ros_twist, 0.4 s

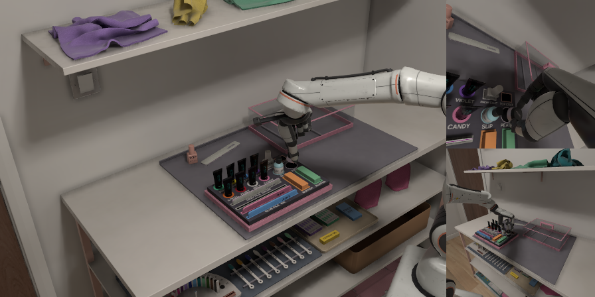R 566 -134 95, -15 -11 -98, 59 -81 0, 14, tips 21 41 177, 22 91 178, 9 64 89, -14 60 80, -31 60 72. Base. Camera 47 1097 931, 45 -72 -52, -86 -51 -5

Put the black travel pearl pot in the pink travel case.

twist: {linear: {x: 0.008, y: 0.000, z: -0.017}, angular: {x: -0.03, y: 0.04, z: -0.01}}
gripper: {position: 0.000}
thumb: {thumb_x: 0.000, thumb_y: 0.000, thumb_z: 0.000}
index: {index_x: 0.000, index_y: 0.000, index_z: 0.000}
middle: {middle_x: 0.000, middle_y: 0.000, middle_z: 0.000}
ring: {ring_x: 0.000, ring_y: 0.000, ring_z: 0.000}
little: {little_x: 0.000, little_y: 0.000, little_z: 0.000}
cmd_vel: {linear: {x: 0.000, y: 0.000}, angular: {z: 0.000}}
